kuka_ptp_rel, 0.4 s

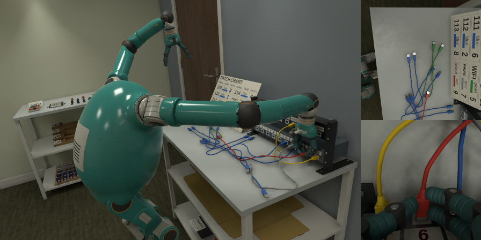R joints 76 80 -57 60 95 -80 -82, 566 -532 857, 10 5 -99, 17 98 7, 7, tips 0 -11 143, 12 13 145, -12 14 145. L joints 146 71 -80 92 -64 110 40, 457 206 1234, 17 5 -98, 95 -27 15, 126, tips 0 75 145, 12 -74 147, -12 -74 147. Torso joints 424. Base. Camera -347 -1053 1413, 49 80 -35, 82 -56 -11

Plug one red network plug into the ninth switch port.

R: PTP_REL {A1 2.40, A2 -3.61, A3 -0.34, A4 -6.79, A5 -1.22, A6 -1.29, A7 -3.08}
R: GRIP(0.0)
R: SET_thumb({thumb_x 0.0, thumb_y 2.5, thumb_z -1.5})
R: SET_index({index_x 0.0, index_y -2.4, index_z -1.3})
R: SET_middle({middle_x 0.0, middle_y -2.6, middle_z -1.1})
L: PTP_REL {A1 -0.15, A2 -0.39, A3 -0.12, A4 -0.50, A5 -0.17, A6 -0.05, A7 -0.22}
SET_base({forward -0.3, left 0.1, turn_left -0.04})
